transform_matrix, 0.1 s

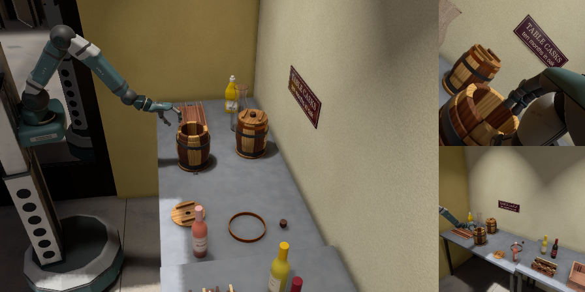R 639 -207 247, 41 -16 -90, 84 -33 44, 40, tips 15 19 124, 24 74 125, 6 74 125. Base. Camera 306 -1668 1169, 29 76 -58, 93 -36 1
matrix: 0.361 0.837 0.411 0.639 0.932 -0.325 -0.157 -0.207 0.003 0.440 -0.898 0.247; gripper: 0.040; thumb: 0.015 0.019 0.124; index: 0.024 0.074 0.125; middle: 0.006 0.074 0.125
base: 0.000 0.000 0.000

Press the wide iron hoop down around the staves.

matrix: 0.360 0.838 0.410 0.640 0.933 -0.325 -0.156 -0.207 0.002 0.439 -0.898 0.246; thumb: 0.015 0.020 0.124; index: 0.024 0.073 0.125
